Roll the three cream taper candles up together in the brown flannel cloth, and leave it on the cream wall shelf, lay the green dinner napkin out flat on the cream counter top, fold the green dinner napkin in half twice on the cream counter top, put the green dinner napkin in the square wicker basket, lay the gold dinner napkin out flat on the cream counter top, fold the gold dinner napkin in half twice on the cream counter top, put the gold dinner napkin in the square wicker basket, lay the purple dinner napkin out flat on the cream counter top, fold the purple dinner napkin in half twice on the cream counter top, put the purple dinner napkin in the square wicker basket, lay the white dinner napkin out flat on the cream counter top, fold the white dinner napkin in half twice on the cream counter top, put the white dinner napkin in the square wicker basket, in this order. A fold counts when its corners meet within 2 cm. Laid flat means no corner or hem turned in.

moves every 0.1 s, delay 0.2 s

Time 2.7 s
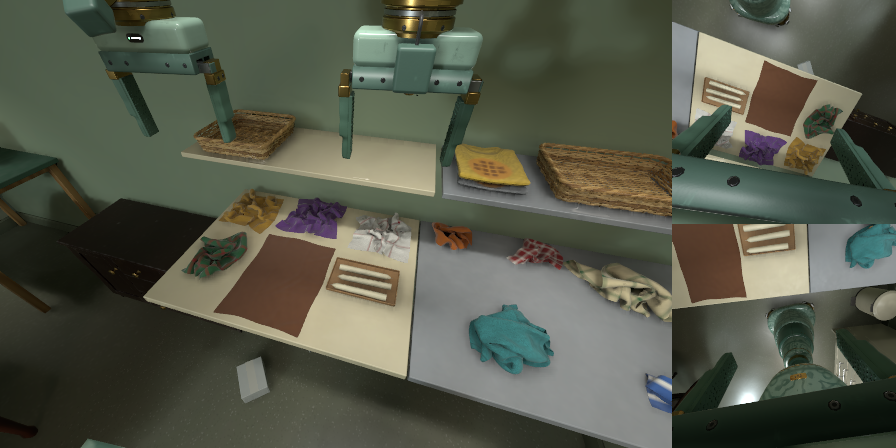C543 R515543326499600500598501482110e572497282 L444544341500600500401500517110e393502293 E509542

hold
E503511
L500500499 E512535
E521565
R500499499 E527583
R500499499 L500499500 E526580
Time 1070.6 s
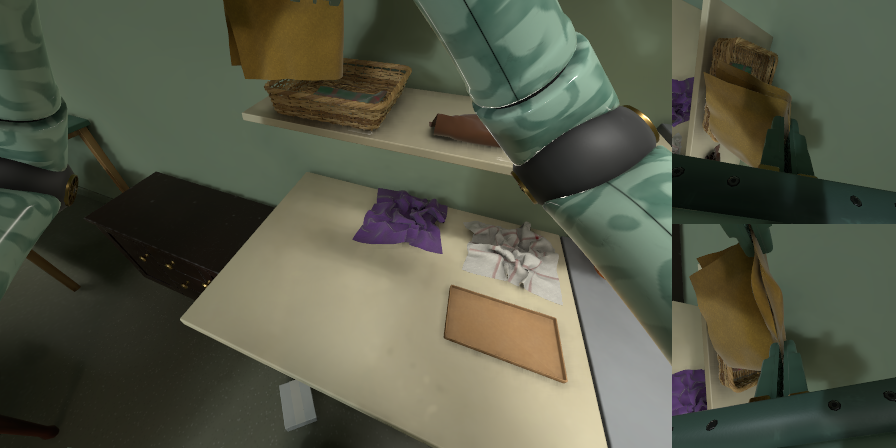C546 R491506358490534594507406535003e550535301 L464506361531536588507407536003e410548311 E506546

R514496525504505499500 L515496531504505499500e516506503
R513497524504504500500 L514497529505505499500e512504502
R512498523503504500500 L513498527505504499500e512502502
R511500523503503499500 L512500526504504498500e511503502
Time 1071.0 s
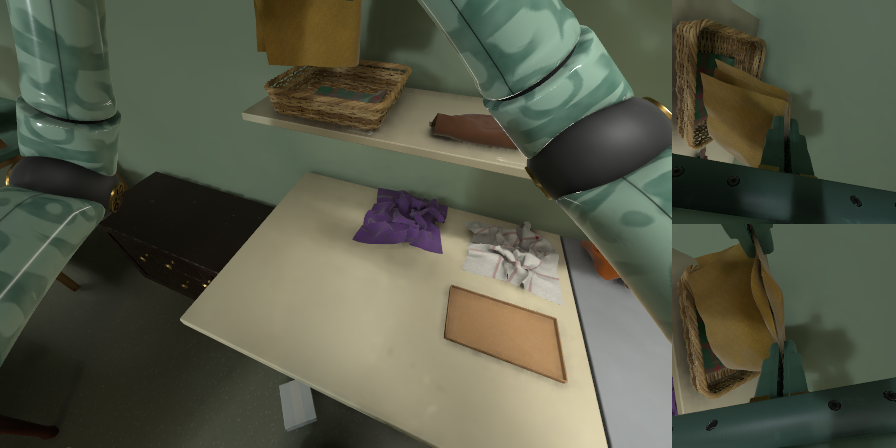C546 R498504370498529596508405529003e552534301 L471505375538531587508405530003e419551313 E506546

R510501522503503499500 L511501525503503498500e510501502
R510503521503503499500 L511503524503503499500e510501502
R510505521503503499500 L511505524504503499500
R509507522504502499500 L511507524504503499500
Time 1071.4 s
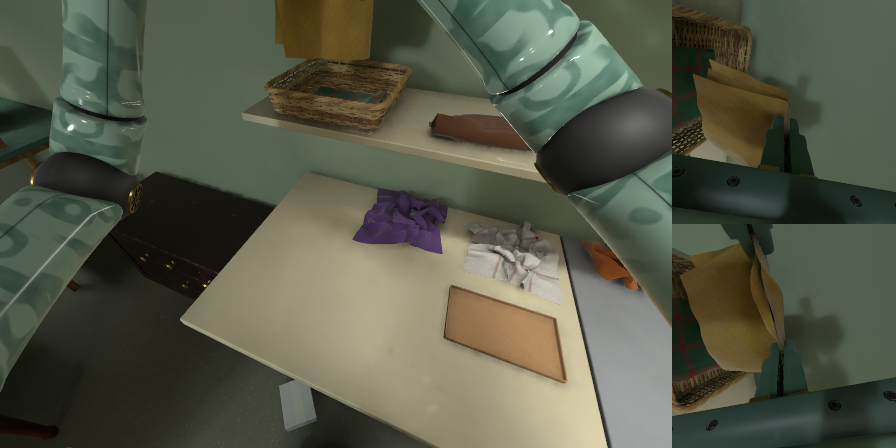C546 R503504380504525597508404525003e554532301 L476506387544526586508404525003e424552314 E506546

R509509522503502499500 L511508525503502499500
R509510522503503499500 L511509524503502498500
R509510520503503499500 L510509522503502498500
R508510519503502499500 L509510521503503499500
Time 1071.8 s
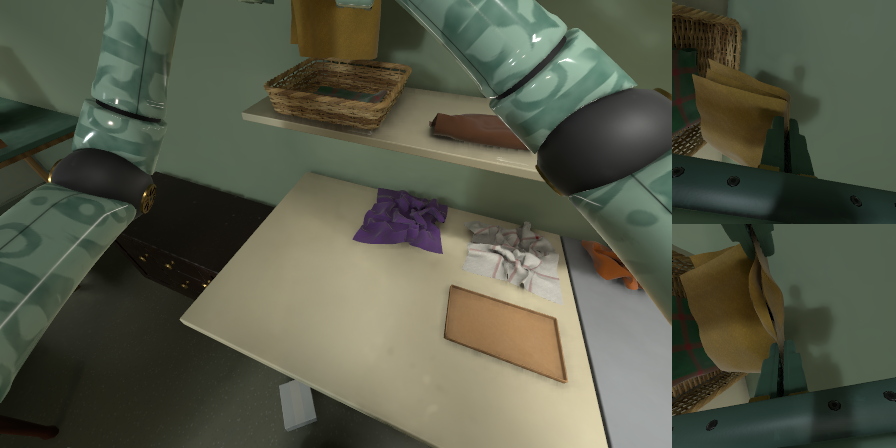C546 R507508390508521597508402521003e554533301 L481509398548522585508403521003e428552315 E506546

R508510518503502499500 L509509520503503499500
R508510518503502499500 L509509520503502499500
R507510518503502499500 L509510520503502499500
R507511518 L509510519503501498500
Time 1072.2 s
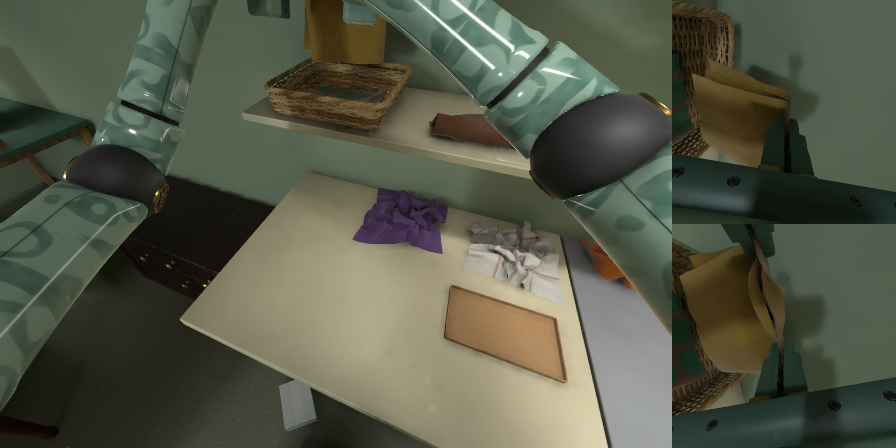C546 R512512399512517598507402516003e553534301 L486513408552518584507402517003e432552315 E506546

R507511517502501499500 L508510518503501498500
R506508512502501499500 L506508514503501499500
R504505508502501500500 L504505509502501499500
R502503503502501500500
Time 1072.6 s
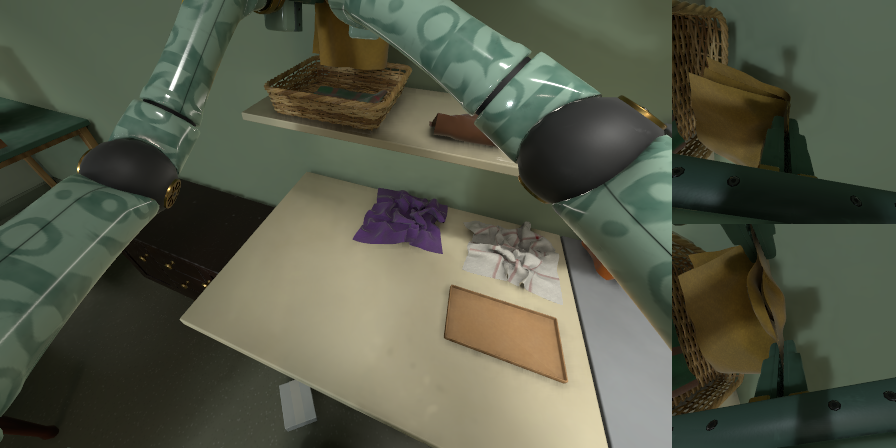C546 R515517407515514598506401513003e550534301 L490518417554514583506401513003e437550315 E506546

L500499500
R500499499
hold
hold
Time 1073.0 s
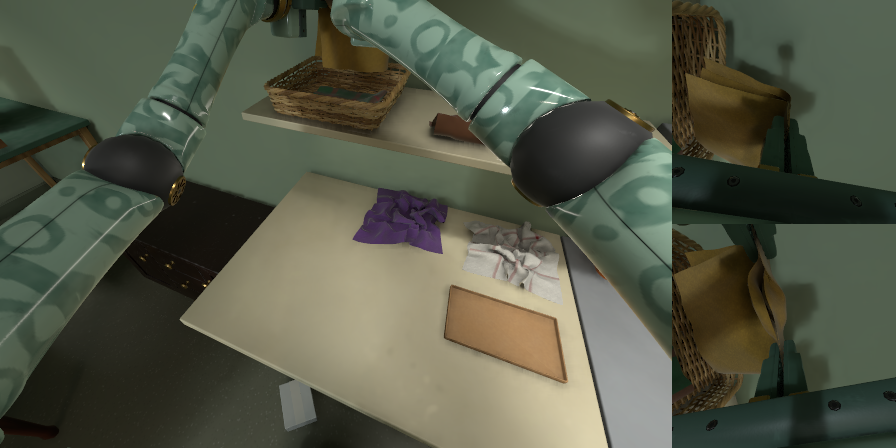C546 R516519410516511598505401511003e549535301 L491520419555512583505401511003e438549315 E506546

hold
hold
hold
R499499499 L500498498
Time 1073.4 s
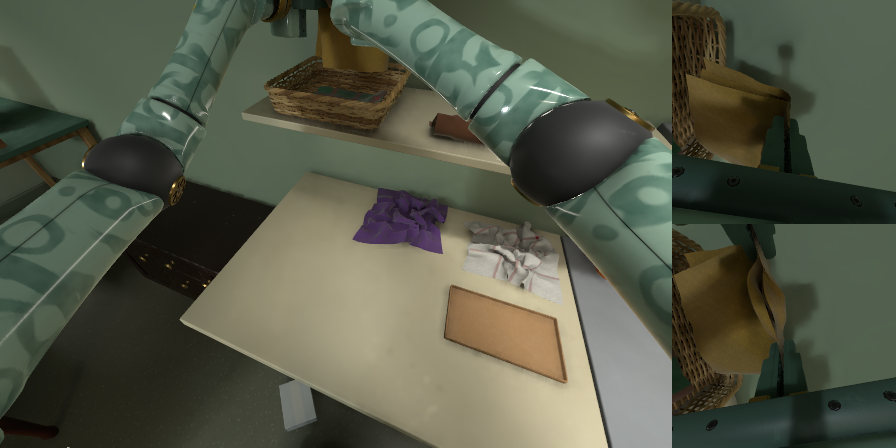C546 R516519410516511598505401511003e548535301 L491520420555512583505401511003e438549315 E506546

hold
L500499499
hold
hold
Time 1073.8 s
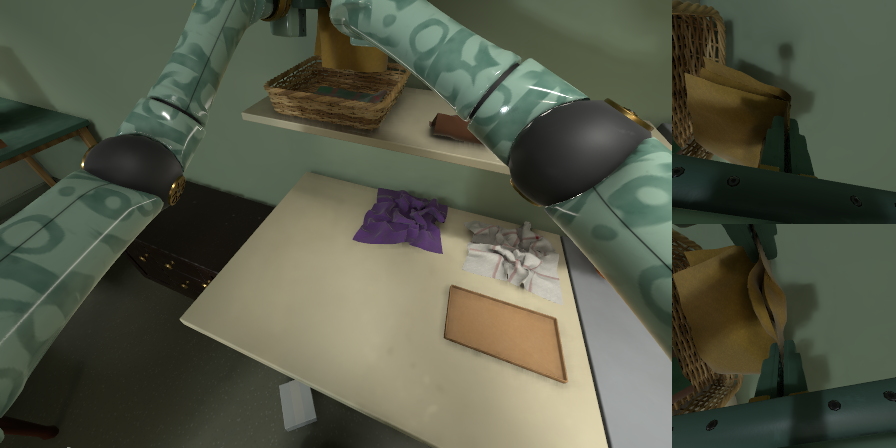C546 R516519410516511598505401511003e548535301 L491520419555512583505401511003e438549315 E506546

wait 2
R501502501 L501502501501501500500
R502505504501501499500 L502505505
R503509507 L503509508502501499500
R504512509502501499500 L504512509
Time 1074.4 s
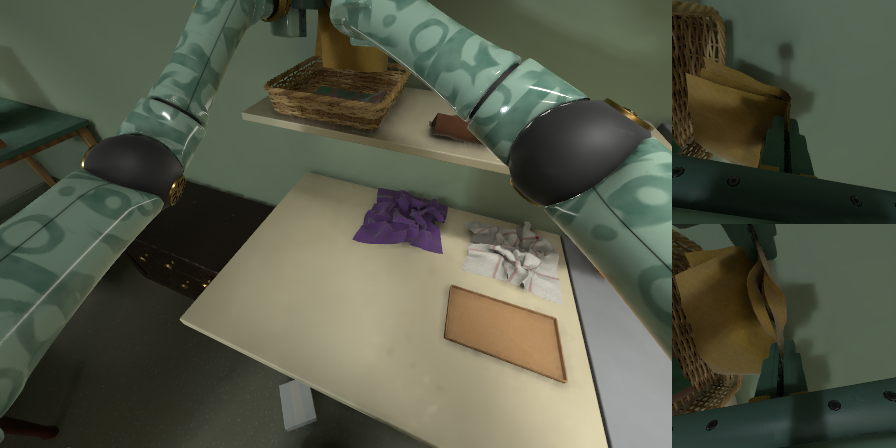C546 R516519410516511598505401511003e548535301 L491520420555512583505401511003e438549315 E506546

R504514508 L504514508502501499500
R503513506502501500500 L504513506
R501511503 L502512504501500499500
R500511500501500499500 L500511501
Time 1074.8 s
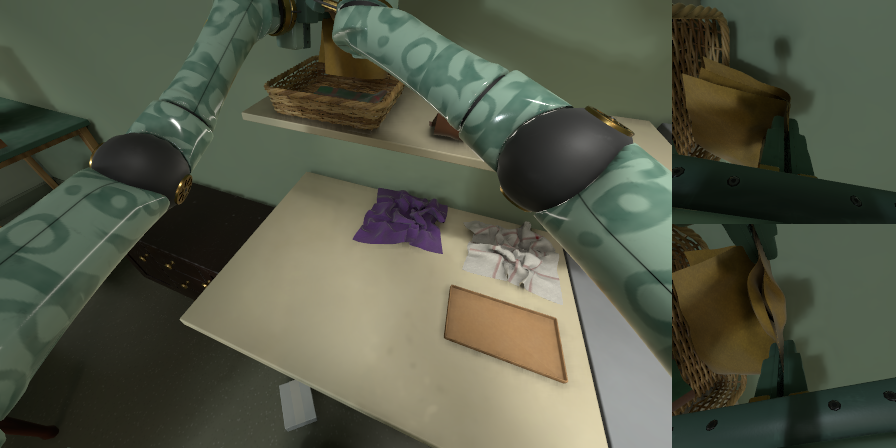C546 R518524414518509598504400509003e546537301 L492525423557509582504400508003e441548315 E506546

R500509499 L500509499502500499500
R501507499501500500500 L501507499501500500500
R500506498498500502500 L500506498498500501500
R499505496494499503500 L499504496494500503500
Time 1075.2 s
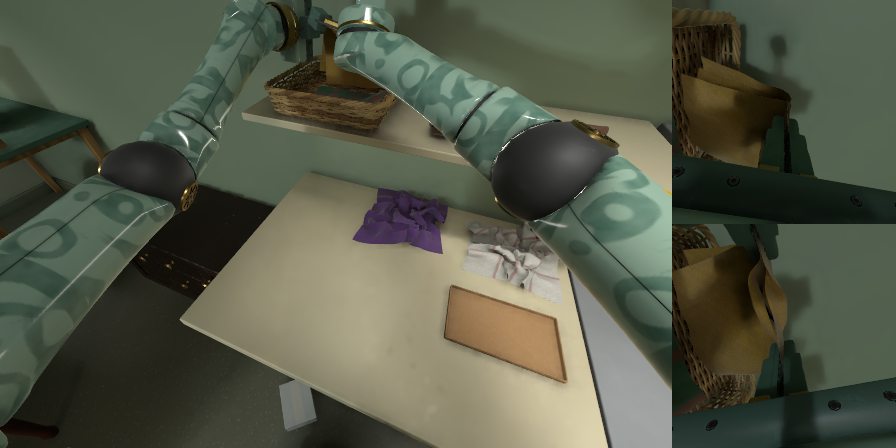C546 R518529415518508598503400507003e546539301 L493530425557507582503400507003e441551315 E506546

R497503494491499504500 L497503493491499505500
R497503492490499504500 L496503491490499505500
R497504491490499505500 L496504491489499505500
R497505491489500505500 L496505491489500505500
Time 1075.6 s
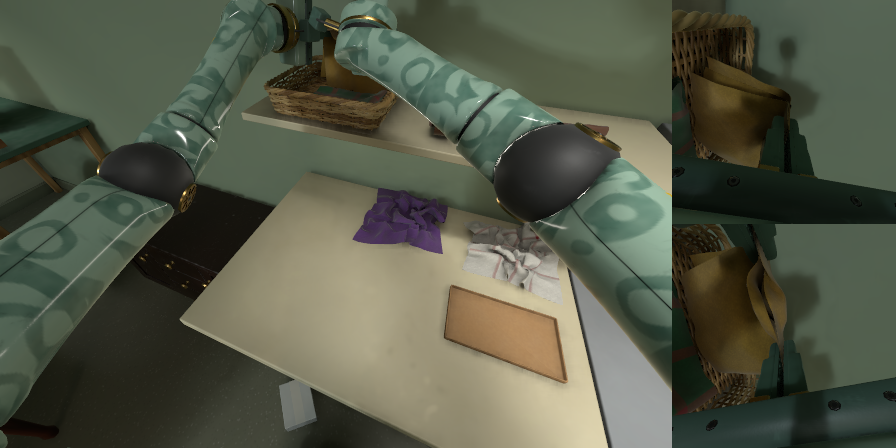C546 R517532414517516597507401515003e547540301 L493532423556516581507401515003e440551315 E506546

R497505491489500505500e497490500 L497505490489500506500
R496506491488500505500e496490498 L497506490489500506500
R497506490488500505500 L497506490488500506500
R497507490488500505500 L497507490488500505500
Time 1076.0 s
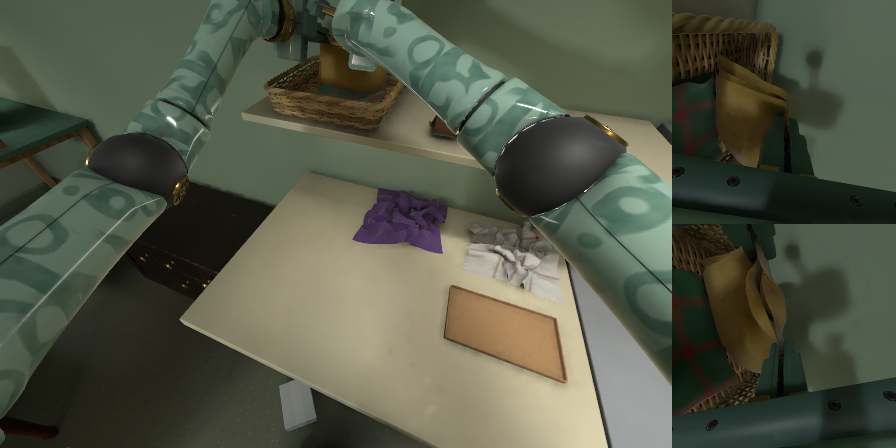C546 R516534410514532594515406530003e546538301 L491535420553533578515406530003e439548315 E506546

R497505492490500505500 L497506492489500505500
R497504494492500504500 L498504494491500504500
R499502497495500502500 L499502496
L500500498498500501500
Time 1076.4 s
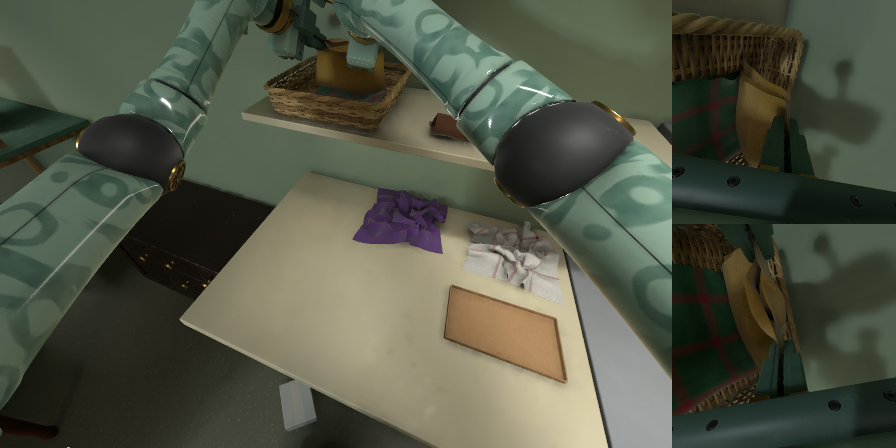C546 R514537407511548587522414545003e544534301 L489538416550550571522414545003e441542315 E506546

R500499499
hold
L500499499
hold
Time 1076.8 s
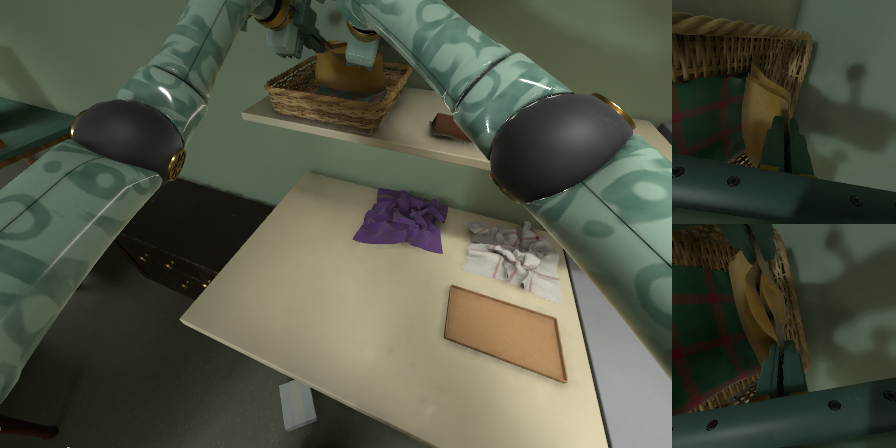C546 R514538406510552585523416549003e543533300 L489539415548554569523416549003e442539315 E506546

hold
R499501497498500501500 L499501497498500501500
R498503494495500502500 L498503494496499502500
R497505491493499503500 L496505490493499503500
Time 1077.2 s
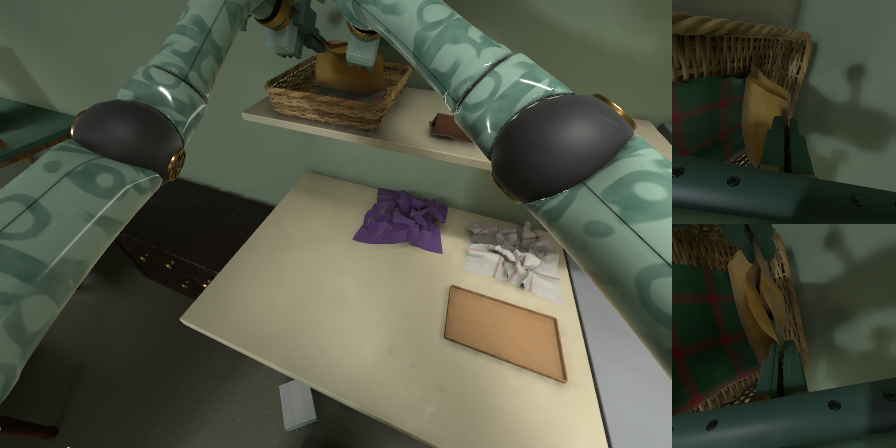C546 R514538406510552585523416549003e543533300 L489539415548554569524416550003e442539315 E506546

R496507489492499504500 L495507488492499504500
R496508489492499504500 L495508488492499504500
R496508490492499503500 L496509489492499504500
R496508490492499503500 L496508489492499504500
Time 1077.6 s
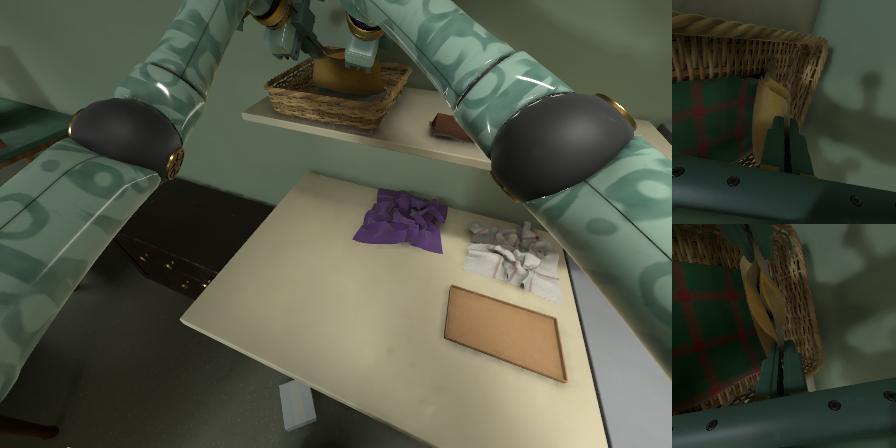C546 R512540402506561579527423558003e543533300 L487541411544563564526423558003e442539315 E506546

R496508490492499503500 L496507489492499503500
R497509490493499503500 L496508490493499503500
R497509491493500503500 L496510490493500503500
R497509491493500503500 L497510491493500503500
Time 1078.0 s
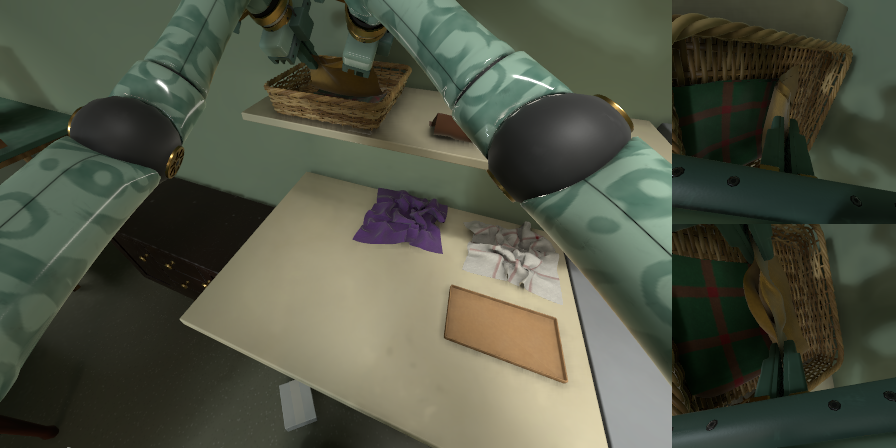C546 R511544398501570572529431566003e542533300 L485545407540572557529431566003e442538315 E506546

R496508491494500503500 L497509491493500503500
R497508491494500502500 L497508491494500503500
R498507492495500502500 L497507492495500502500
R497505493496500502500 L497506493495500502500
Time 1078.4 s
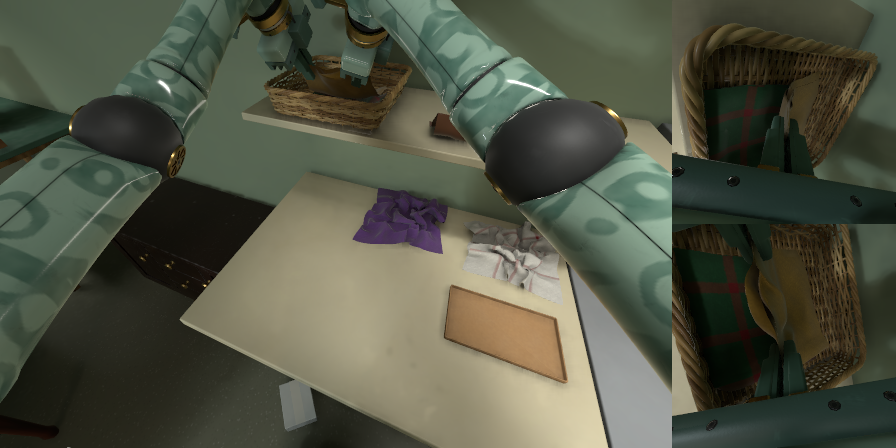C546 R509548395498576565532439573003e542534300 L484549404537579550532439573003e442538315 E506546

R498505494496500502500 L497505494495500502500
R498504494495500502500 L498503494496500502500
R498503493495500502500 L498502493496500502500
R497502494495500502500 L498502494495501502500
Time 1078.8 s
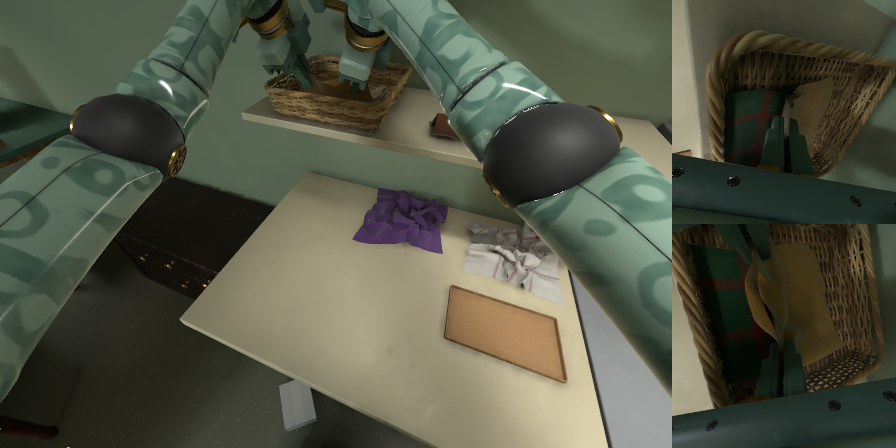C546 R508551392496580560534445576003e542535300 L482552401534583544533445577003e443538315 E506546

R498501495496500501500 L498501495495500502500
R500500497497500501500 L499500497497500501500
R500500498
hold
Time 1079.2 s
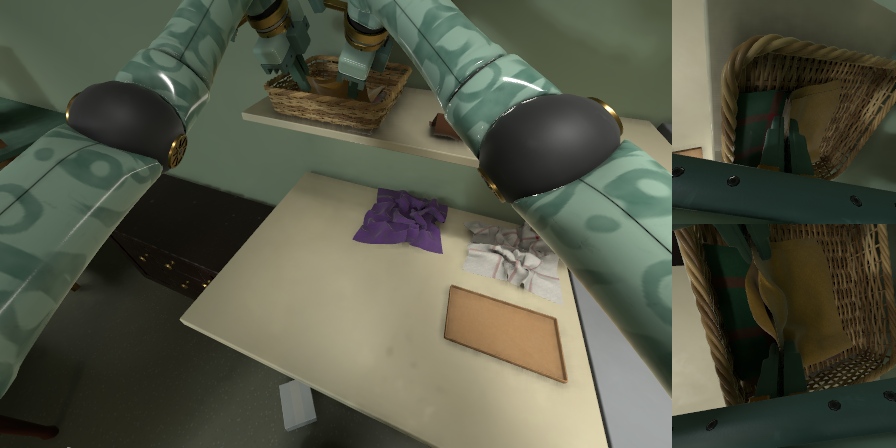C546 R507552390494584554535451580003e540533300 L482553399532587538535451580003e444535315 E506546

hold
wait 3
R500499499500500500510 L500499499500500500510
R500499499500500500509 L500499499500500500509
hold
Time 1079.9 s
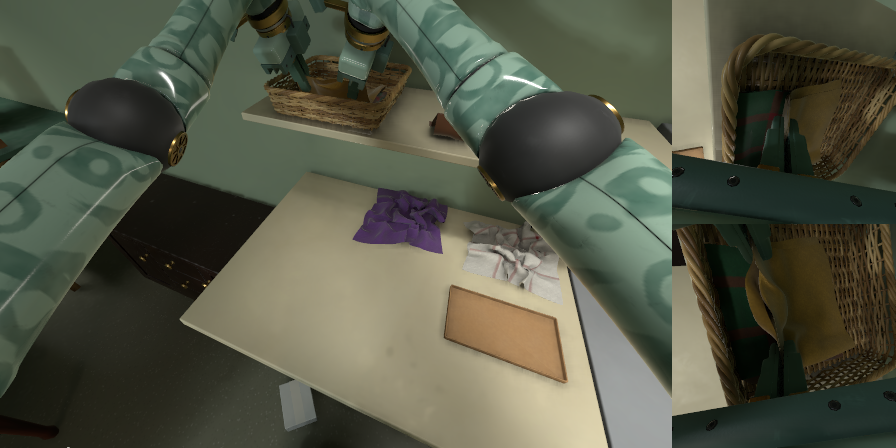C546 R507552390493584554535452580003e539532300 L482553399532587538535452580003e445534315 E506546

hold
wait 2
R500499500500500500512 L500499499500500500512
R500498500 L500498499
R500497499 L500497499
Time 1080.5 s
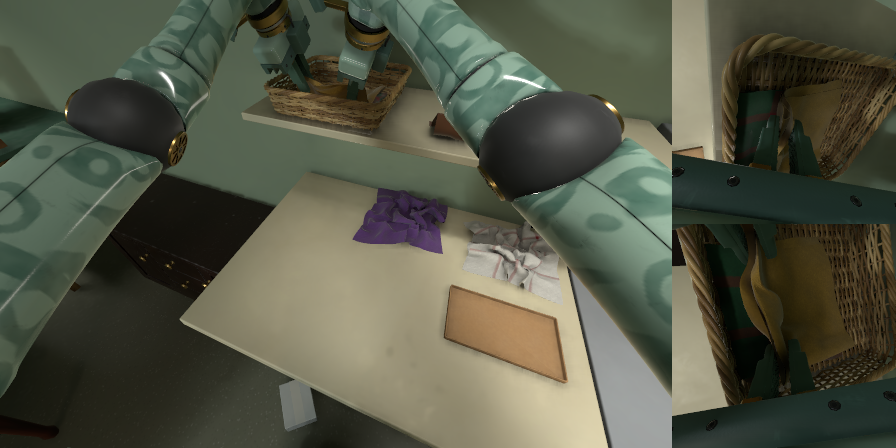C546 R507552390493584554535452580012e539532300 L482553399532587538535452580012e445534315 E506546

R500495497 L500495498
R499492496 L499493496
R499491496499500500500 L498491495499500501500
R498489495 L498490495
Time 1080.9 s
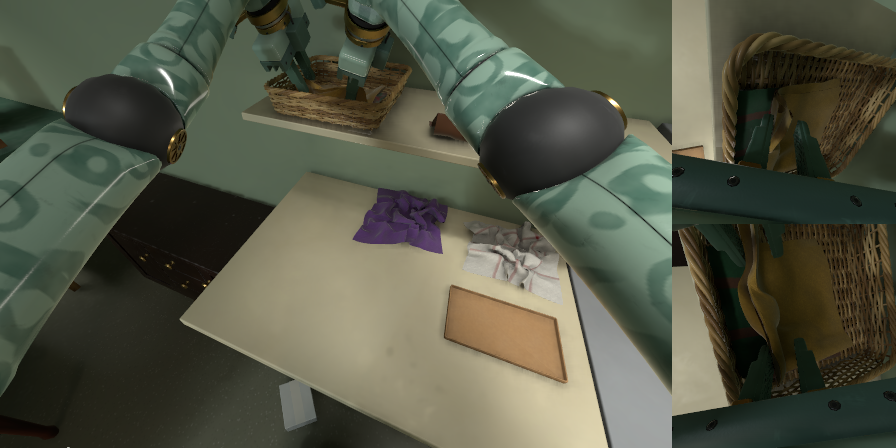C546 R507551390493584554535452580024e539532299 L482551399532587538535452580024e445533314 E506546

R498488494 L498488494
R498488495 L498488495
R498488495 L498488495
R499488495 L498488495
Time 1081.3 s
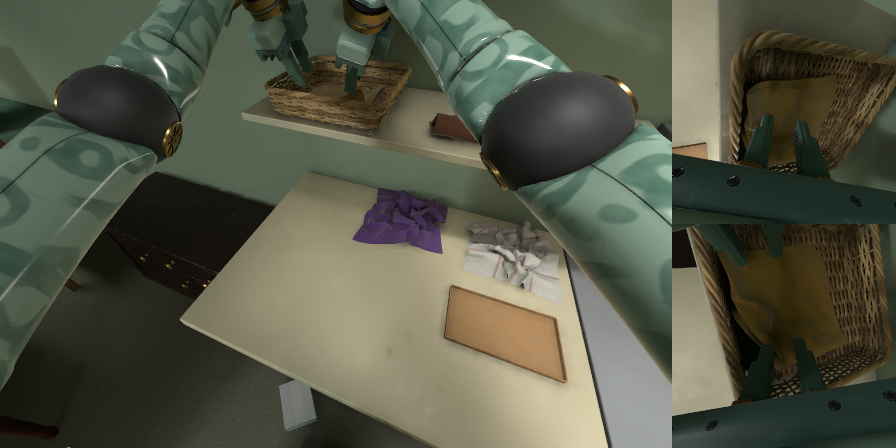C546 R506546388493585553535452581024e538529299 L481547397531587537536453581024e445532314 E506546

R499487496 L498487496
R499487496501500500500 L499487496501500500500
R499486496 L499486496
R499485497501500499500 L499485497501500499500
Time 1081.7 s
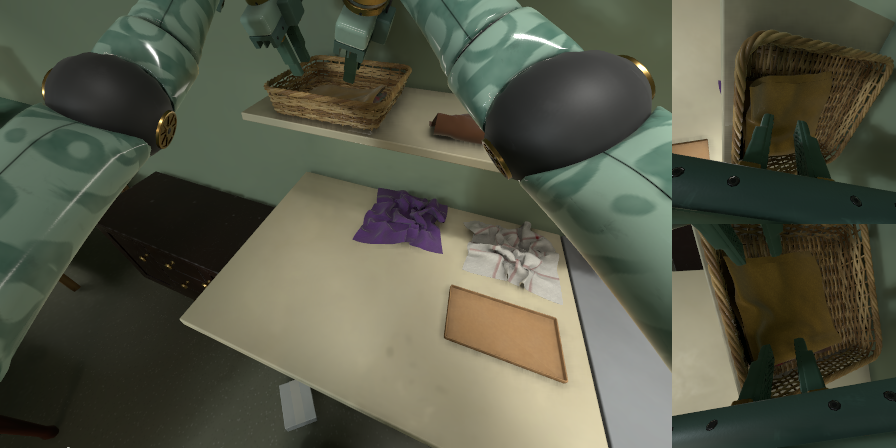C546 R505541386493585553535452581024e537525298 L480542395532587538535452581024e444529314 E506546

R498481497502500499500 L500481497502500499500
R499481497502500499500 L499480497502500499500
R500483497502500499500 L499483497502500499500
R500487498502500499500 L500487498
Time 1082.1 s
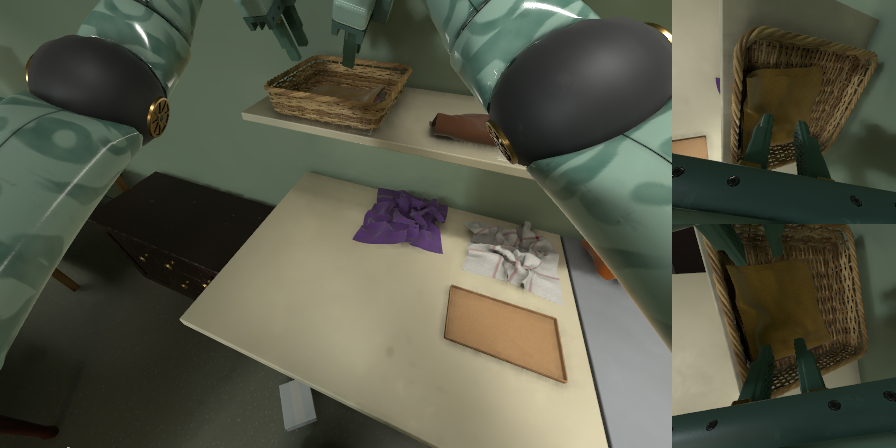C546 R505534385494583555535450579024e536521296 L480535394532586540535450579024e444526313 E506546

hold
R500498500
hold
hold
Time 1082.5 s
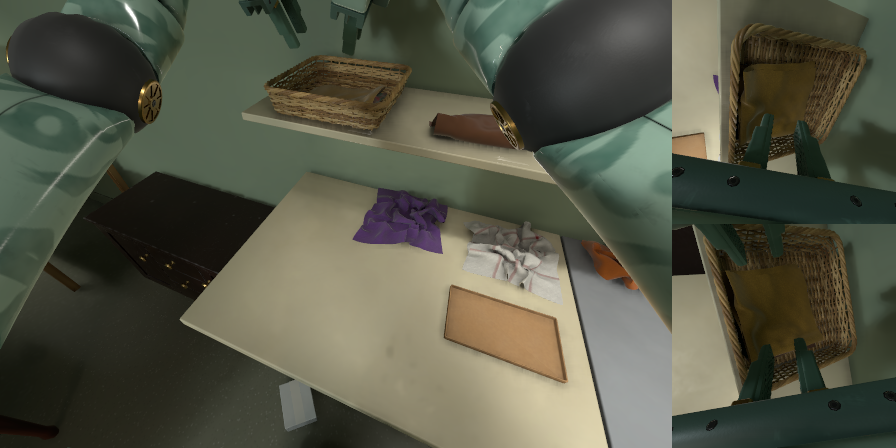C546 R505530385495582556534448579024e534517294 L479531394533585541534449579024e444522312 E506546

B500500497
B500500485
B500500467
B500500451
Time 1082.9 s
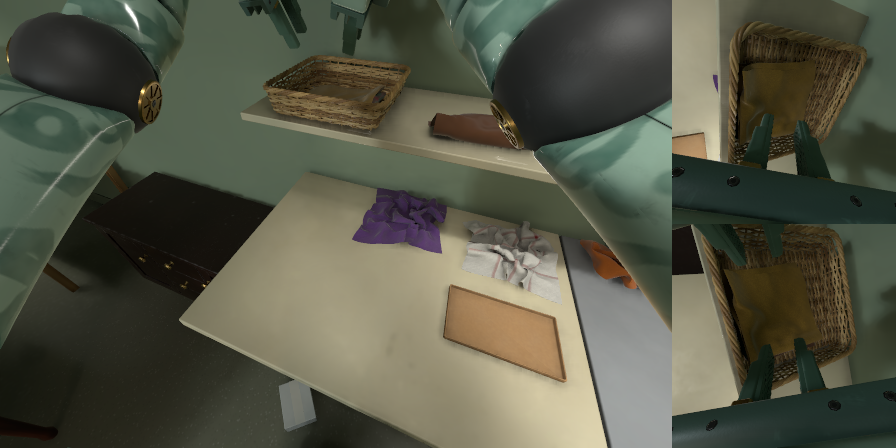C546 R505530385495582556534448579024e533517294 L479531394533585541534449579024e444522312 E506546

B500500441
B500500438
B500500442
B500500451
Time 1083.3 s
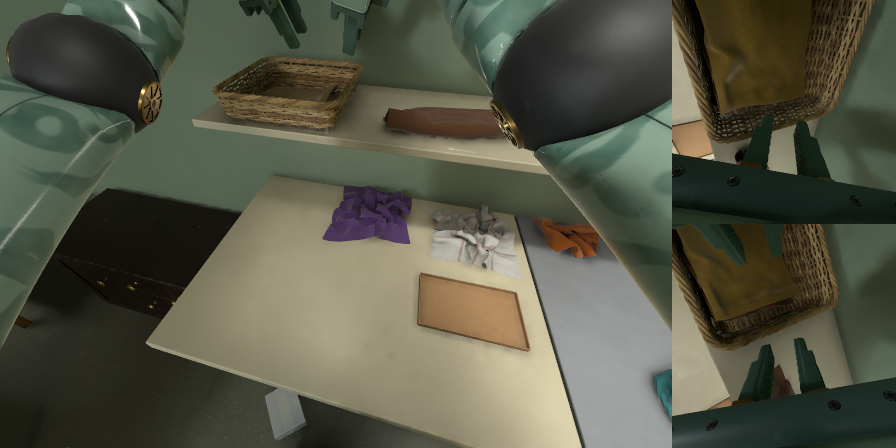C546 R505530385495582556534448579024e531517295 L479531394533585541535449579024e442522311 E506546

B500500466
B500500483
hold
hold
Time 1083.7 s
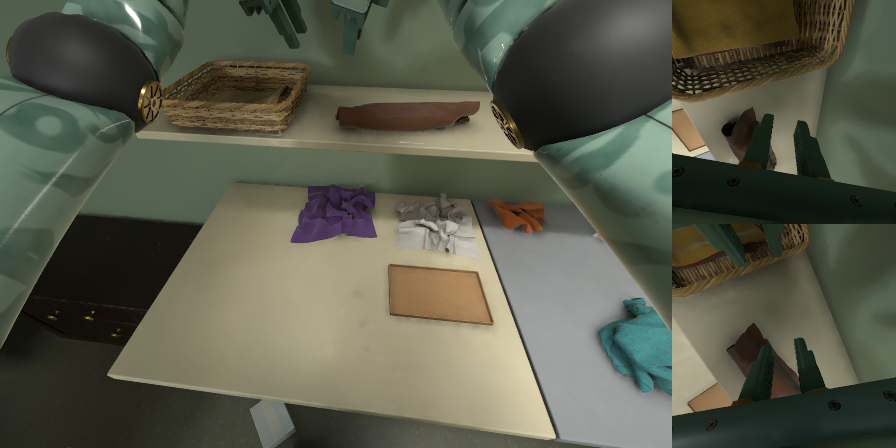C546 R505530385494582556534448579024e533517294 L479531394533585541535449579024e443522312 E506546

hold
hold
R501500492499498499500 L499500493500497501500
R500501484499496499500 L495501484499494502500
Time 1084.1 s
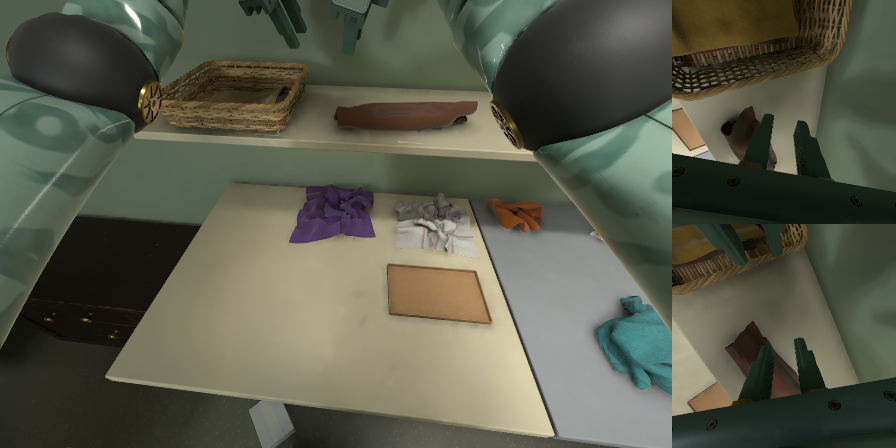C546 R505530385495582556534448579024e534517294 L479531394533585541534449579024e444522312 E506546

R501503473498495498500 L491503474498492503500
R503504462497495497497 L488503464498491504497e478532505
R504504454498494497500e529530509 L486503455499490504500e458521502
R504505449498493497500e542513506 L485505448498490504500e440500496
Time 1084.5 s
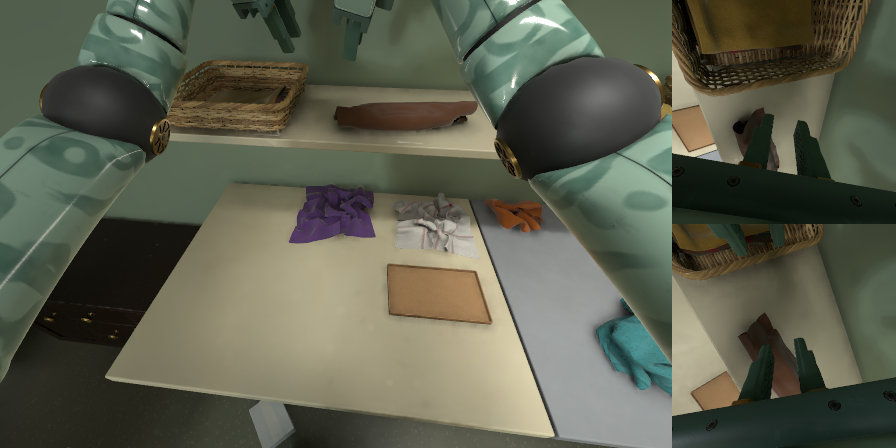C546 R505531376493584555528449581022e540527298 L477531386527586543529451582024e441532314 E506546

R504508445496493496500e551494501 L485508444497490505500e435482488
R505511445495494496500e550482496 L484511444496490505500e442471483
R506513449495494497500e542483494 L484512448495491504500e453474481
R506514455495495497500e531489494 L485513454496492503500
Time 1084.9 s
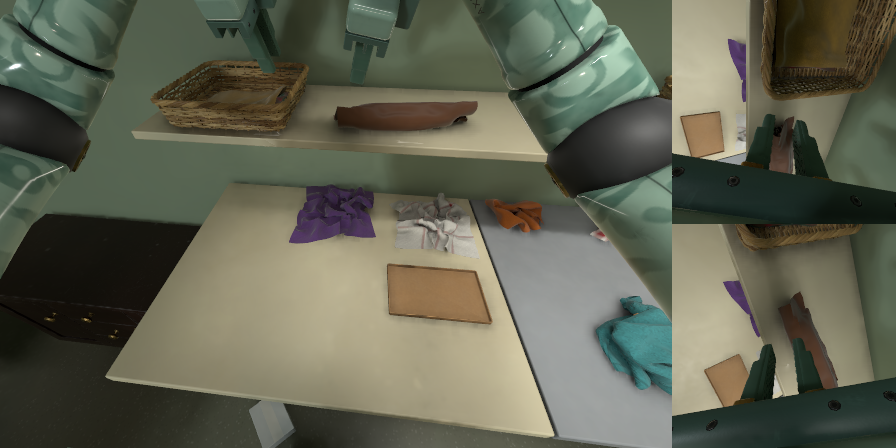C546 R506534355492585553518449584021e557534301 L470534364513588546519452586021e419534314 E506546

R505515464496496498500 L487515463497495502500
R504518471 L489518469497497501500
R504525475 L491524472
R504532477 L491532474
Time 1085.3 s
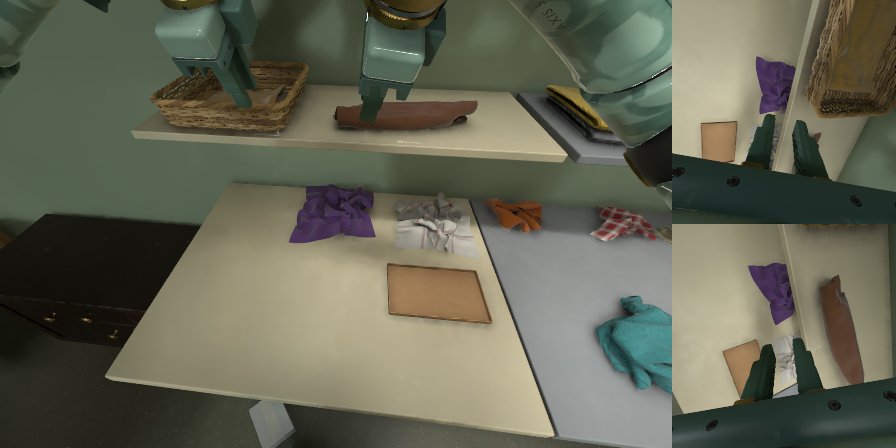C546 R508539338492587549511452587021e572529299 L464540346506589545512455588021e402527307 E506546

R504538480e510526500 L491539478
R503542484499500500496e508532500 L492543482499500500496
R504543490499499499500e509532498 L494543489
R505543495499499498490e506534497 L495543494498500500494
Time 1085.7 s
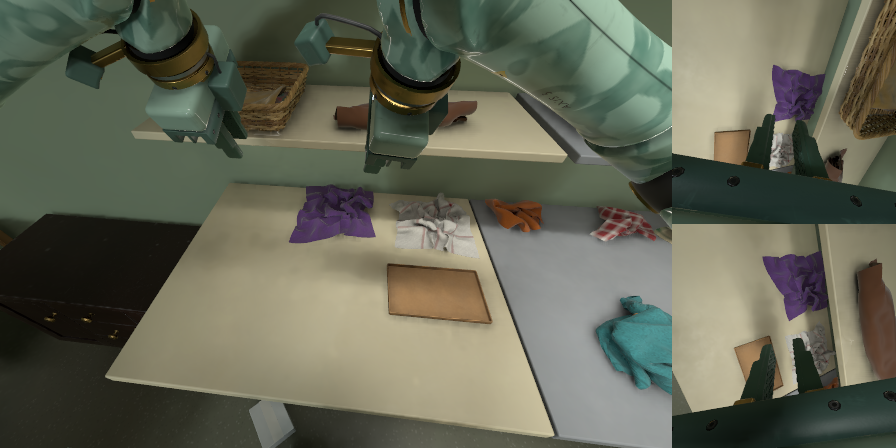C546 R509554329492587549511452587021e578536298 L460554336505590544511456589021e393533303 E506546

R505545498500499497500e503538496 L496545497497500500500e494537495
R505547501501499495497e501540495 L495548499497500500496
R505548502501498494500e500542492 L495549500497500500500
R505547503501498494494 L496548500497500501495
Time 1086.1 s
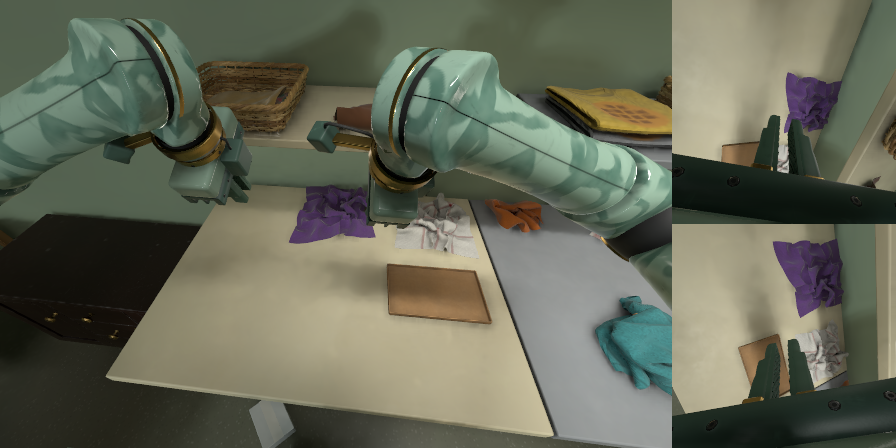C546 R511574327494587548508452587006e581552297 L458574334505591542511458590004e389547301 E506546

R504544504502499495500 L498545499497500501500
R504541506501499497500 L499542500
R503537510 L500539504
R503534514e497533485 L502537509
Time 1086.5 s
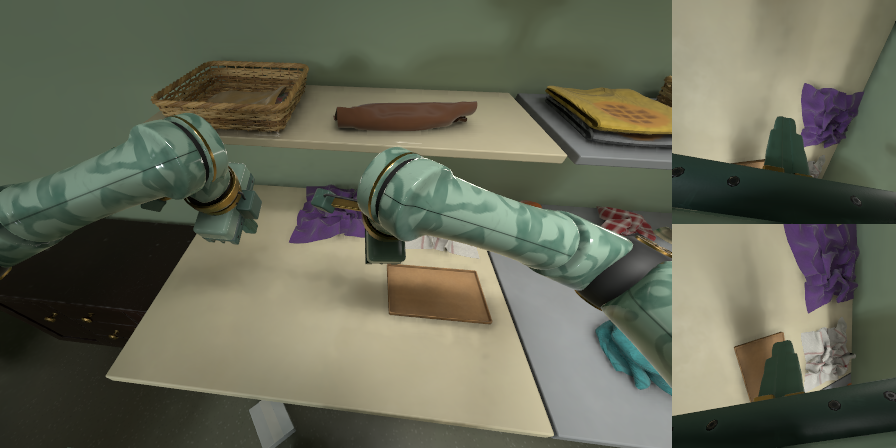C546 R513594329500587550502450587000e580569293 L457595334504593537512462592000e388562297 E506546

R504532520501500500500e497527486 L504535515
R504531526 L505534520
R504528530 L506532524
R504527532 L507530526
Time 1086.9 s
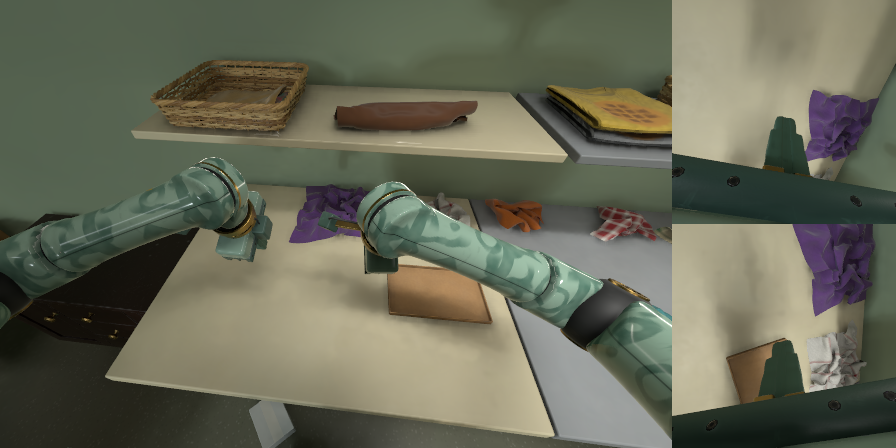C546 R515609336501587549501451587000e579583286 L458611339504593537512463592000e389573293 E506546

R505525534 L507528528
R505524535 L507526529
R504521533 L507523528
R503520532 L506519527
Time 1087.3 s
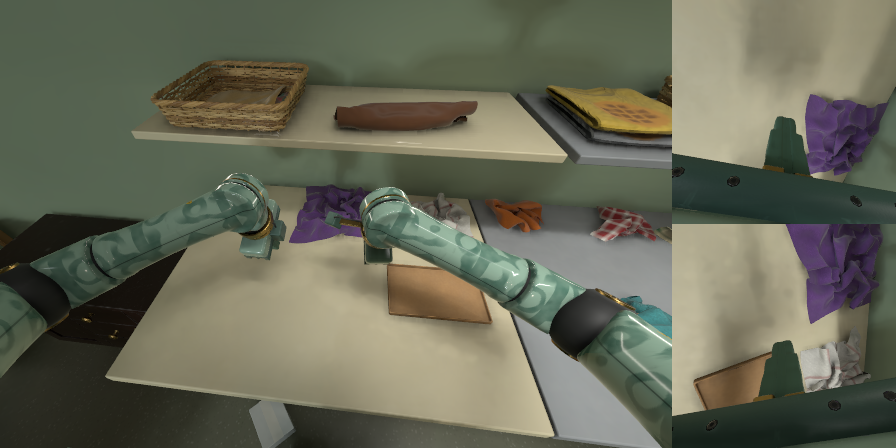C546 R518622350501587549501451587000e577586285 L461624350504593537512463592000e396581294 E506546

R502518530 L506516525
R502517530502500500500 L506515525
R502517532503500500500 L506514526
R503517533503500501500 L506513527
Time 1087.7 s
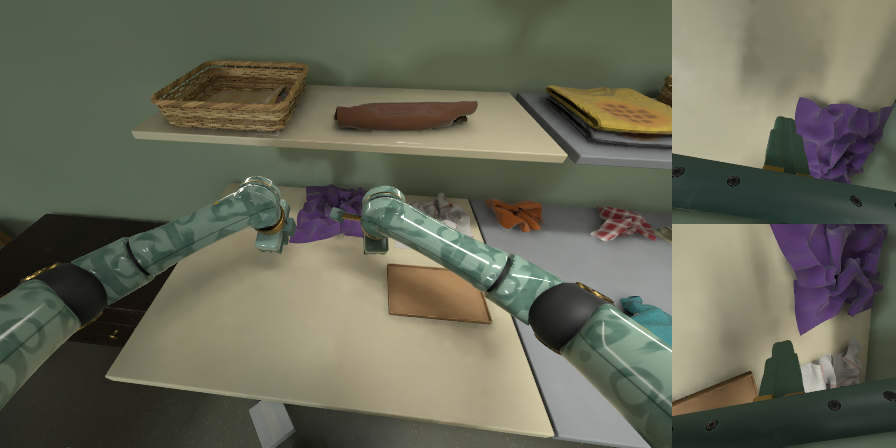C546 R519631364501587550501450587000e572586287 L463634362504593537512463592000e404584296 E506546

R503515532503500501500 L506512526
R503513529504500501500 L506510524
R501509524504500501500 L505507520
R501506519503500500500 L504504516
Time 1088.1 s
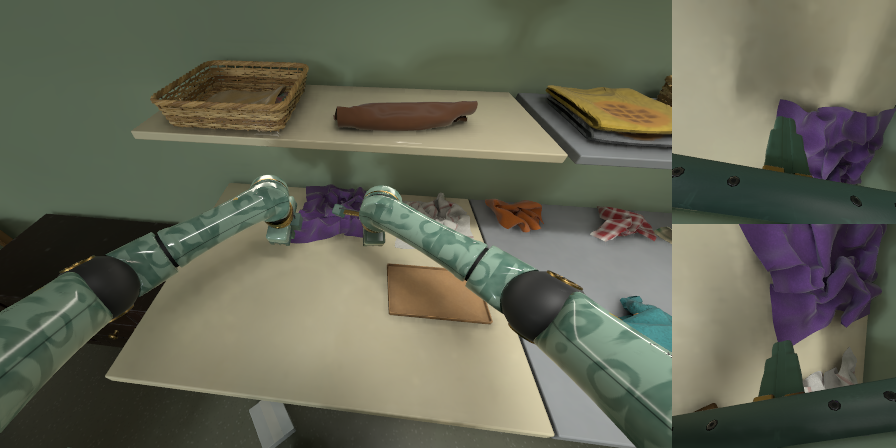C546 R521639377501585552501448585000e563583290 L466640373504593537512463592000e413585299 E506546

R501503512 L503502510
R500499506502501501500 L502499505500499499500
L501498501
hold
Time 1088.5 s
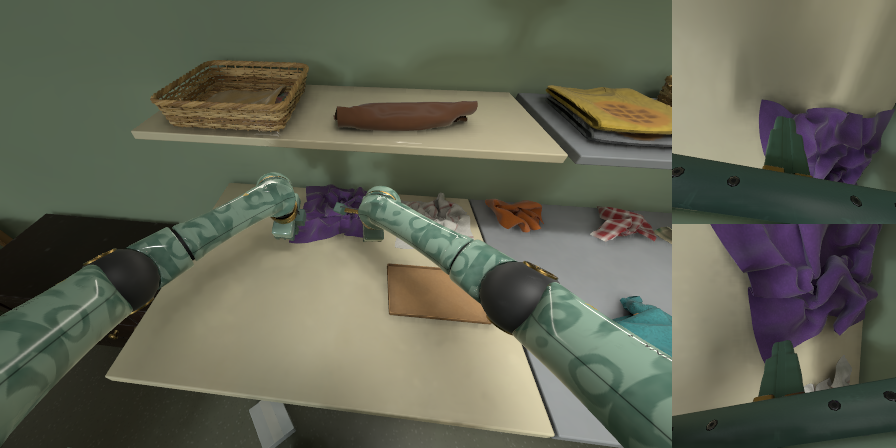C546 R522643384501583555501445583000e555581292 L467643378504593537512463592000e420584302 E506546

R500499500500500500500
hold
hold
hold
